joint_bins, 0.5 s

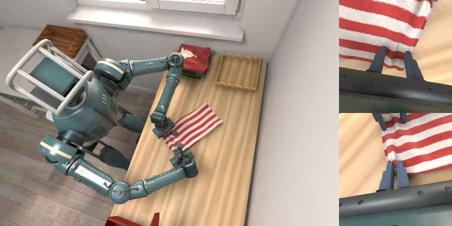R joints 78 7 -88 54 -60 92 -102, 454 29 22, -55 35 -76, 53 85 0, 8. L joints 84 37 -97 122 -104 81 59, 366 98 14, 8 -4 -100, -45 -89 0, 38. Torso joints 291. Base. Camera 661 -157 1045, -30 33 -89, 90 42 -14

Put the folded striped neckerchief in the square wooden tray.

128 128 128 128 128 128 128 13 128 130 128 128 126 128 127 66 128 128 128 128
